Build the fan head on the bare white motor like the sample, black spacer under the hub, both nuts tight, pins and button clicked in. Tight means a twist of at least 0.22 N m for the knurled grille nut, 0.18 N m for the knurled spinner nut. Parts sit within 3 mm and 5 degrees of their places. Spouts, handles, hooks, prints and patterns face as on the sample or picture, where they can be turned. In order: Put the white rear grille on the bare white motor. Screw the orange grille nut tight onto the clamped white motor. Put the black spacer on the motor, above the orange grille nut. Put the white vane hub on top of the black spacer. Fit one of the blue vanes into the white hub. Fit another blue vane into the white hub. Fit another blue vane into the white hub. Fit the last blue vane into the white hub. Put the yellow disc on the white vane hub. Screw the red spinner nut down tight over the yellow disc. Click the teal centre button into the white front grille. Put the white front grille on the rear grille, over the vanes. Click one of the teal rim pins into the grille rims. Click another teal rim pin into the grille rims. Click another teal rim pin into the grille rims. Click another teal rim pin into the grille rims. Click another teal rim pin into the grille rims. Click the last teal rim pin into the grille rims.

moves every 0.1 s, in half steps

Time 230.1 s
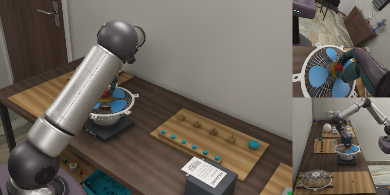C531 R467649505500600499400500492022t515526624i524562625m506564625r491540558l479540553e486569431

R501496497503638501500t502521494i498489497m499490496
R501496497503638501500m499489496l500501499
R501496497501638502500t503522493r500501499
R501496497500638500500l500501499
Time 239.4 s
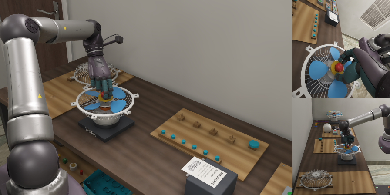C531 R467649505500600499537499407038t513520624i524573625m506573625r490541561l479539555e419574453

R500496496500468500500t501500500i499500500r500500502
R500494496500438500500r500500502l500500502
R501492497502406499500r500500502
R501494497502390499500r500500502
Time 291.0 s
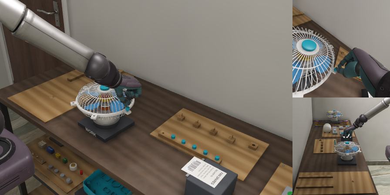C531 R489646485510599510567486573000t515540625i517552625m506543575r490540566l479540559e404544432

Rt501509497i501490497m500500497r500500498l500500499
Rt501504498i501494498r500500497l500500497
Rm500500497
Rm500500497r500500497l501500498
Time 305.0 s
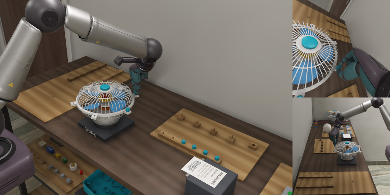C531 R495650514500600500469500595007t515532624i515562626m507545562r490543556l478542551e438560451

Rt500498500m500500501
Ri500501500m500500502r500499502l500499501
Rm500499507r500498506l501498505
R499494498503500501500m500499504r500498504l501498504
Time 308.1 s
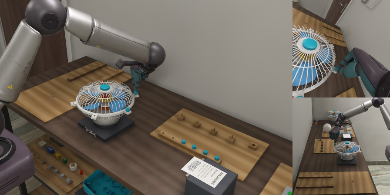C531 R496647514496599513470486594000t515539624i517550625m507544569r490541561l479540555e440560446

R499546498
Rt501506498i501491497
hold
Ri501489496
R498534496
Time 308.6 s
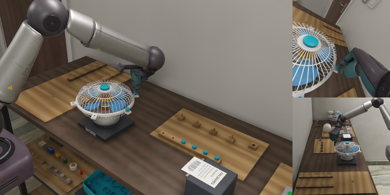C531 R496650514497599515470485594000t514543623i517553626m507544569r490541561l479541555e442561446

hold
R500534491
R500534488
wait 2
R501534493
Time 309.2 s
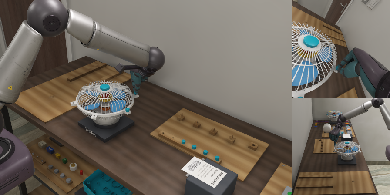C531 R495650514497599515469485594000t514542623i516552626m507544569r490541561l479541555e441561446

R499534498
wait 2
R501534490
R503534485
R502534483
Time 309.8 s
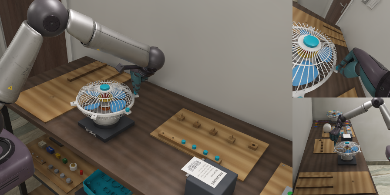C531 R495650514497599515469485594000t514542623i516553626m507544569r490541561l479541555e441561446

R503534485
R501534493
R499534498
R500534500
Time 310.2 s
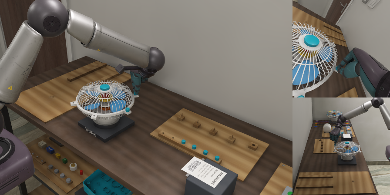C531 R496650514496599515470485594000t514539624i517550625m507544569r490541561l479541555e442561446

R498530501496500502500
hold
hold
R499512498t501507498i501495498m500500501r500500501
R500494500t501501499i500502500m500500503r500500502l500500502e493496508
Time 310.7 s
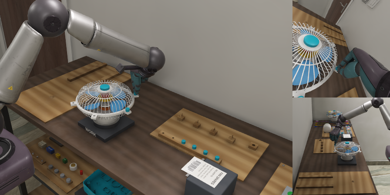C531 R495650514496599514470485594000t514539624i517550625m507544569r490541561l479541555e442561446

R500474500t501494500i499511501m500500505r500500503
R498456501t501492500i498514500r500500503
R497458499m500500503l500500502
Ri499506500r500500502
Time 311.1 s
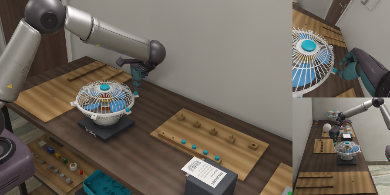C531 R495645514496599513470486594007t515531624i515562625m507544574r490541565l478540558e439559447

Rl500499501
Rr500499501
Rl500499501
hold
R505494493t500497500i500502500l501500501
R514488483
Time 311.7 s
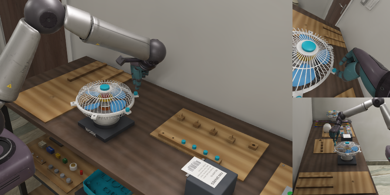C531 R496644514496599513470486594010t515529624i515564626m507544575r490540566l479539560e439559447

R531488469497500499500i500502500
R549494452
R568506437495498498500
R583518422495498498500
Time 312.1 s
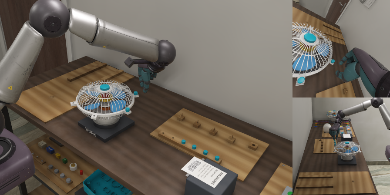C531 R505644506496599511469488594012t515528624i515565626m507544575r490540566l479539560e442561445

R591530413492496498500
R597538407492496498500
R597546407491496496500
R597552410491496496500
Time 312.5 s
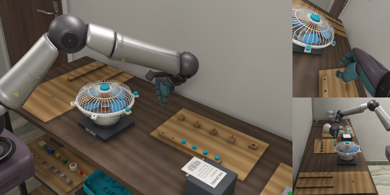C531 R519649493497600507467492594012t515528624i515565626m507544575r490540566l479539560e453570443

R592560415491496496500
R587566418492498498500e568590487
R575572429494498497500
R559572442494498497500
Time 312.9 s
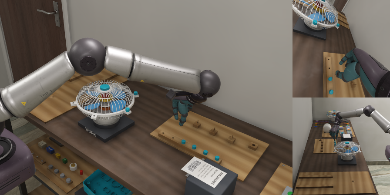C531 R536661478499600502465497594012t515528624i515565626m507544575r490540566l479539560e465584440

R541566459
R523556476
R510538490
R503522496499500498500
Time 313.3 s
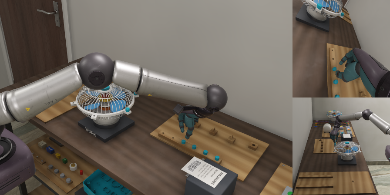C531 R541670474499600501465499594012t515528624i515565626m507544575r490540566l479539560e470594439

hold
hold
R497498499
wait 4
R496498500
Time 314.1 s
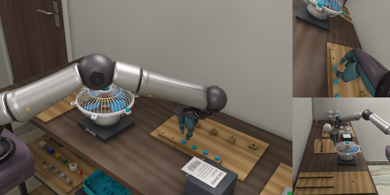C531 R541671474500600500465500594012t515528624i515565626m507544575r490540566l479539560e471594439

hold
hold
hold
R496510502
R496524502
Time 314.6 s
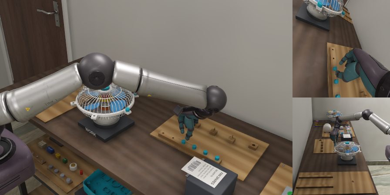C531 R541671474500600500465500594012t515528624i515565626m507544575r490540566l479539560e470594439

R496532502
R496532500
R497524499
R497520499
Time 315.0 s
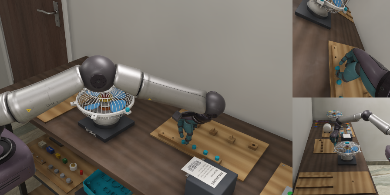C531 R540677474500600500465500594012t515528624i515565626m507544575r490540566l479539560e471596439

R497512499
hold
hold
hold
Rt500505500i500494500
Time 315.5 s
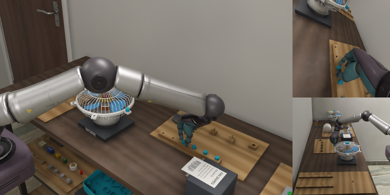C531 R540678474500600500465500594012t515528624i515565626m507544575r490540566l479539560e472597439

hold
Rt500505500i501494500
Rt500504500i501494500
Rt500504500
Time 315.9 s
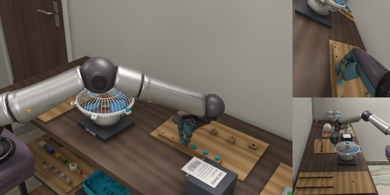C531 R540678474500600500465500594004t515532624i516559626m507544575r490540566l479539560e472597439

Rt500504499i501494498m500500499l500500499
Rt501509497i502489496m500500497r500500498l500500497
Rt501514495i502485494r500500497
Ri502486494m500500497r500500497l501500497
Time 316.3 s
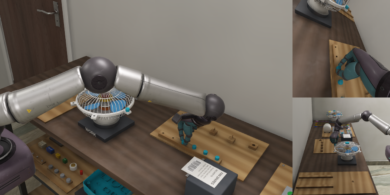C531 R540678474500600500465500594002t516533624i516558626m507544572r490540564l479539557e472597439

Rt501515495i502485494m500500497r500500497
Rm500500497r500500497l500500498
Rm500500497r500500497l500500498
hold
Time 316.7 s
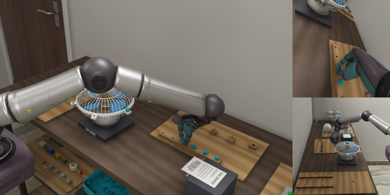C531 R540678474500600500465500594002t515534624i516558625m507544568r491540560l479540554e472597439

Rm500500497r500501497l500501498
hold
R497488499m500500497l500501498
R497472499m500500497r499501498
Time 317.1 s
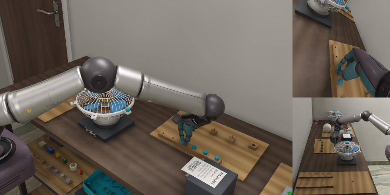C531 R540678474500600500465500594002t515534624i516558625m507544565r491541558l479541552e472597439

R493450504499496498500
R483430511499490498500
R466416530500484500500m500501499r500502499l500501499
R446408548500476500500
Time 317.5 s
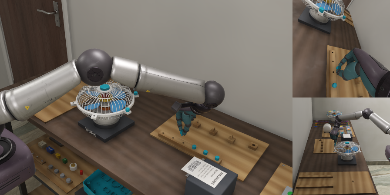C531 R537667477500600500459500591002t515534624i516557625m507545563r490542556l478542551e469591439

R430408564500470500500
R419410572500466500500
R412416576500464500500e452444542
R407420581500462500500e452450545
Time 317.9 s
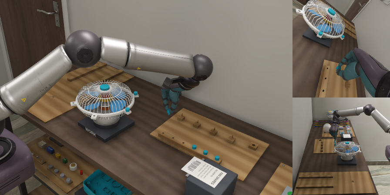C531 R524652489501600500442500582003t515534624i516557625m507545563r490543556l478542551e462581445

R406426582499460503500e452458542
R403430585499458503500e456464540
R403434585501458502500e459468541
R401438586500458500500
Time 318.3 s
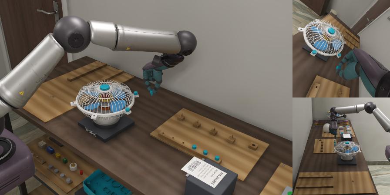C531 R508641503500600500425500566003t515534624i516557625m507545563r490543556l478542551e454574452

R400444587500458500500
R397452591500458500500
R395460592501460502500
R394470593501460502500
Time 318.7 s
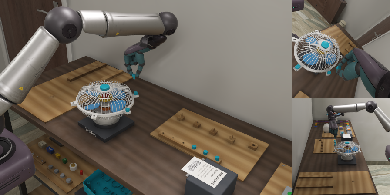C531 R491633518500600500411500546003t515534624i516557625m507545563r490543556l478542551e447570458

R397490591501464502500
R401516586500466500500
R421542571500470500500
R443562550501474502500
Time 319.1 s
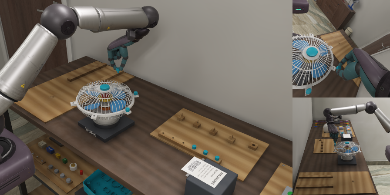C531 R476636532500600500404500527003t515534624i516557625m507545563r490543556l478542551e442570466

R467566527501482502500
R483560511
R494542501500496500500
hold
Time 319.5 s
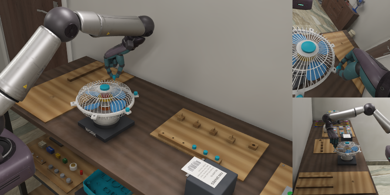C531 R473645534499600500402499522003t515534624i516557625m507545563r490543556l478542551e443573469

hold
hold
R499500498
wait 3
R500498496
hold
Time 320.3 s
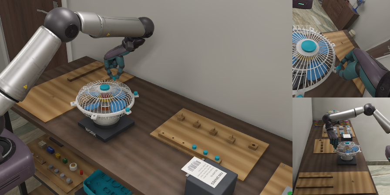C531 R473646534499600500402499521003t515534624i516557625m507545563r490543556l478542551e443574469

hold
R501500497
hold
hold
R498506501
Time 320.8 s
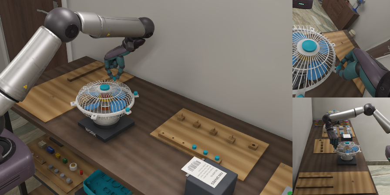C531 R473646534499600500402499522003t515534624i516557625m507545563r490543556l478542551e443574469

R496512502502498499500
R496514502
R498512501
hold
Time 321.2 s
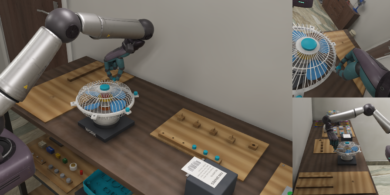C531 R473648534500600500402499521003t515534624i516557625m507545563r490543556l478542551e443574470

hold
hold
hold
R500504496
R500508496e498504508
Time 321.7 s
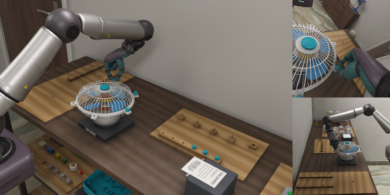C531 R473649534500600501402500521003t515534624i516557625m507545563r490543556l478542551e443574470

R498512496
R499512498
R499512498
R499512498
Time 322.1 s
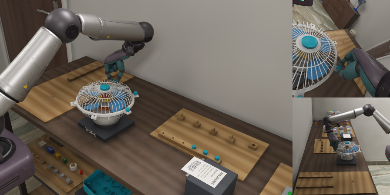C531 R473651534500600501402500521002t515534624i516557625m507545563r490543556l478542551e443575471

R499510498
hold
Rt503515495i503486495
hold
hold
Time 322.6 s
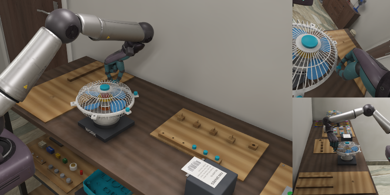C531 R473651534500600501402500521002t516534624i517558626m507545563r490543556l478542551e443575471

R498502496
R498498496
hold
hold
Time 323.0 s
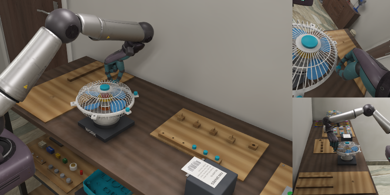C531 R473651534500600501402500521002t516534624i517558626m507545563r490543556l478542551e443575471

Rt501511497i500489496
Rt500504499i500496499
Rt500499500i500501500
Rt500497500i501503500
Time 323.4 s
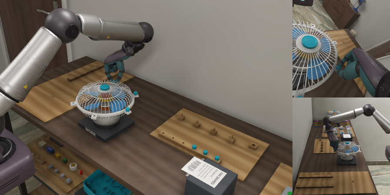C531 R473651534500600501402500521004t516533624i517559626m507545563r490543556l478542551e443575471

Ri501503500
Ri500502500
hold
Ri499502500m500499504r500499504l500499503
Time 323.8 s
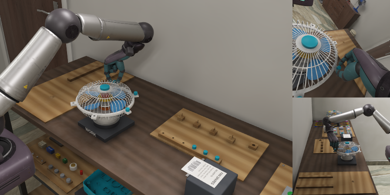C531 R473651534500600501402500521008t516531624i517562626m507545563r490543556l478542551e443575471

R499496498i499502500m500499506
R501488497500500504500m500500506r500497504l501498506
R501478497502500508500m500498504r500499505l500499503
R505472497504500516500t499500500m499499504l500500503
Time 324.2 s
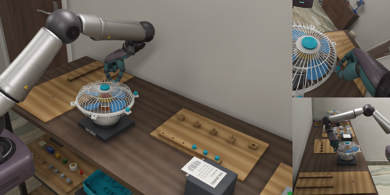C531 R473649534497600501402497521008t516531624i516564626m507543570r490540562l478540556e444575471

R507472496505500522500i499500499m499499503r500500504l500500502
R507480496504500520500
Ri499500500m500501502r500500502
Rl501500501
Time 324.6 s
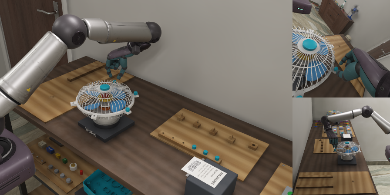C531 R474646534487599503403487520008t515531624i515564625m506543573r490540565l478540558e447579470

hold
Rm500500501
Rl500499501
Rt500504500i501494500
hold
Rt500504500i501494500
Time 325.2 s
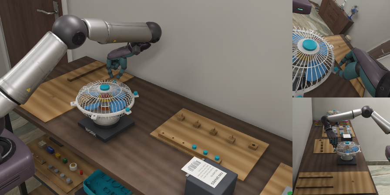C531 R474646534487599503403486520002t515534624i516559626m506543574r490540566l479539560e448579470

Rt500504500i500494500
Ri500494500
Rt500504500i501494499
Rt500504500
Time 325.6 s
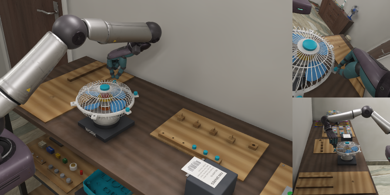C531 R474646534487599503403486520000t515538624i517552625m506543574r490540566l479539560e448579470

Rt500504500
Rt500505500i500499500
Rt500503499i500497499
Rt501508497i502490497m500500498r500500498l500500498
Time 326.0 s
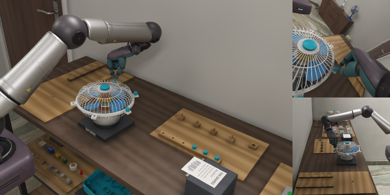C531 R474646534487599503403486520000t515540625i517552626m506543574r490540566l479539560e448579470

Rt501504498i501494498m500500497r500500497l501500497
Rm500500497r500500497
Rt500505499m500500497r500500497l501501498
Rt500505499i500499500r500501499l500501499
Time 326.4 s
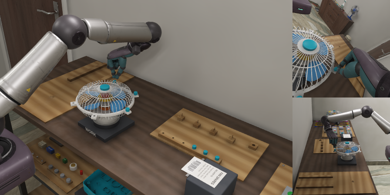C531 R474646534487599503403486520000t515538625i517549625m506543570r490540562l479539556e448579470

Ri500501500m500500501l500500501
R499502498t500504499i500501500r500500502
R499528498t500505499i500499500m500500502
R499558498t500504499i500501500l500500501
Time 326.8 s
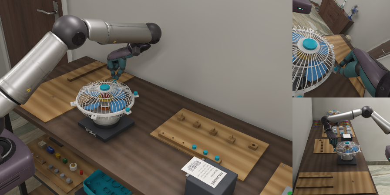C531 R473648534487599503403486520000t514539625i517551626m506543572r490541564l479539558e448579470

R498558496499500503500t500505499i501500500m500500501r500500501l500500501
R499540498t502508498i502491497m500500499r499500500
R496530497498500501500t502510497i502488496m500500498r500500498l500501498
Rt502511496i502487495m500500497r500500497
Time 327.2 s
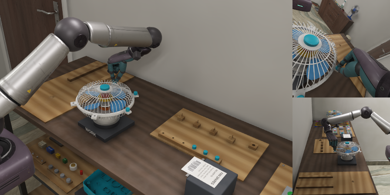C531 R474651534486599504403486520000t514541624i518552626m506543571r490541563l478540557e449581471

Rt502512496i502486494m500500497r500500497l501500498
Rt503514496i502484494m500500497r500500497l500501498
R497522495t502512496i501486494r500500498l500500498
R496506493t501504498i498495497m500500502r500500501l500500501
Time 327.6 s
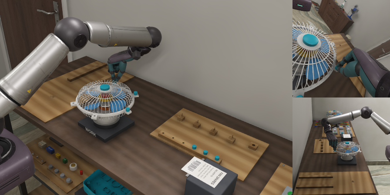C531 R474651535487599504403486520000t515541625i521551626m506543567r490541560l478540555e449581471

R494486494t500493500i495508500m500500506r500500504l500500503
R496466497t502490500i497512500m500500506r500500504
R496456497t502489500i498513500r500500504l500500502
R498462496i498507500r500500502
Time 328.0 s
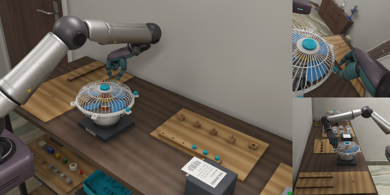C531 R473647534486599503403486520005t515532624i516562625m506543574r490540564l478540558e448579470

Rt500498500i499502500r500500502
Rl500499501
hold
Rl501500501
R499496498t500498500i500502500l501500501
